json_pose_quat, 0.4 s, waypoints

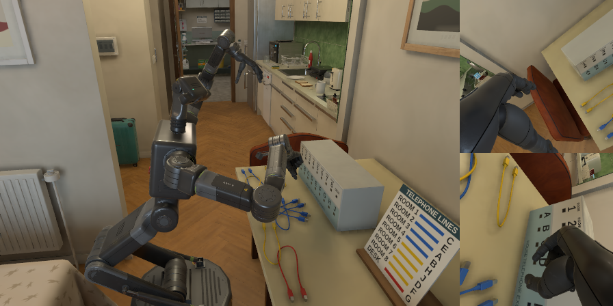R 552 -42 910, 40 -15 -90, 34 94 -1, 13, tips 15 27 124, 15 67 126, 6 43 75, -10 40 66, -22 39 60. L 399 299 1266, 0 0 -100, -100 0 0, 96, tips 15 12 123, 21 -106 124, 4 -106 125, -13 -107 122, -28 -104 102. Base. Camera 136 -1223 1557, 10 91 -40, 99 -11 -2
{"right": {"position": [0.552, -0.042, 0.910], "rotation": [0.215, 0.168, 0.961, -0.040], "gripper": 0.013, "thumb": [0.015, 0.027, 0.124], "index": [0.015, 0.067, 0.126], "middle": [0.006, 0.043, 0.075], "ring": [-0.010, 0.040, 0.066], "little": [-0.022, 0.039, 0.060]}, "left": {"position": [0.399, 0.299, 1.266], "rotation": [0.001, 0.707, -0.707, 0.000], "gripper": 0.096, "thumb": [0.015, 0.012, 0.123], "index": [0.021, -0.106, 0.124], "middle": [0.004, -0.106, 0.125], "ring": [-0.013, -0.107, 0.122], "little": [-0.028, -0.104, 0.102]}, "base": [0.000, 0.000, 0.000]}

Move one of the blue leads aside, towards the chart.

{"right": {"position": [0.555, -0.089, 0.897], "rotation": [0.215, -0.049, 0.975, 0.009], "thumb": [0.014, 0.027, 0.124], "ring": [-0.010, 0.041, 0.065], "little": [-0.021, 0.039, 0.060]}, "left": {"position": [0.399, 0.298, 1.266]}, "base": [0.000, 0.000, -0.001]}
